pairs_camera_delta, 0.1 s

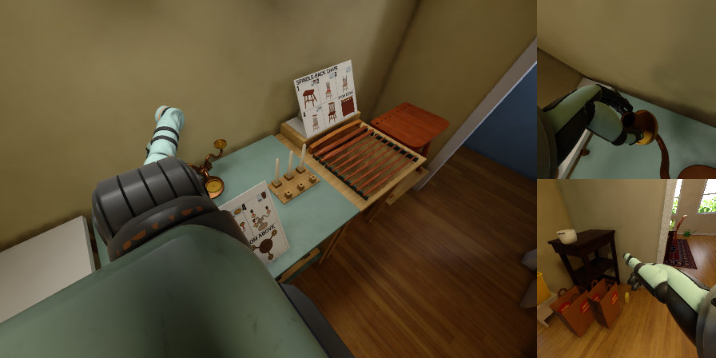R 648 656 34, 57 5 82, 65 58 -49, 0, tips 54 81 67, 19 68 88, 4 70 94. L -419 -83 829, 3 63 78, 98 -17 10, 34, tips 12 -16 105, 20 -62 106, 5 -62 105. Base. Head 54 50. Camera 786, 0 -64 -77

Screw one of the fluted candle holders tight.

R: position x=+0 y=-1 z=+0 thumb thumb_x=+0 thumb_y=+0 thumb_z=+0 index index_x=+0 index_y=+0 index_z=+0 middle middle_x=+0 middle_y=+0 middle_z=+0 | L: position x=+3 y=+1 z=+0 rotation rx=-1.1 ry=-10.6 rz=-12.0 grip=+1 thumb thumb_x=+0 thumb_y=+0 thumb_z=+0 middle middle_x=+0 middle_y=+1 middle_z=+0 | base forward=+0 left=+0 turn_left=+0.0 | head pan=-0.1 tilt=+0.0
